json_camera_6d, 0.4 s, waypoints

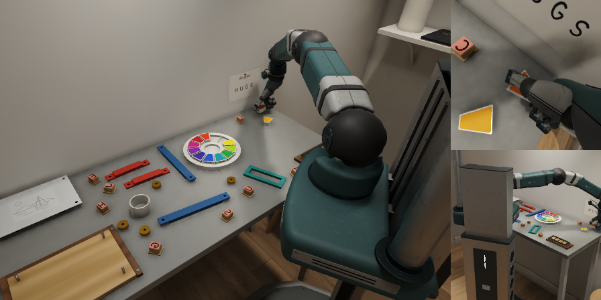R 200 -154 1314, 28 96 6, -41 6 91, 0, tips 79 76 81, 23 42 61, 5 40 64. Base. Camera 672, 3 -80 -60
{"arm": {"position": [0.200, -0.154, 1.314], "rotation": [-0.867, 0.276, -0.414, -0.415, 0.060, 0.908], "gripper": 0.000, "thumb": [0.079, 0.076, 0.081], "index": [0.023, 0.042, 0.061], "middle": [0.005, 0.040, 0.064]}, "base": [0.000, 0.000, 0.000]}

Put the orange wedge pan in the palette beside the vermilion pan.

{"arm": {"position": [0.165, -0.166, 1.267], "rotation": [-0.966, 0.132, -0.224, -0.224, 0.016, 0.974], "gripper": 0.000, "thumb": [0.076, 0.078, 0.082], "index": [0.022, 0.042, 0.061], "middle": [0.005, 0.040, 0.064]}, "base": [0.000, 0.000, 0.000]}
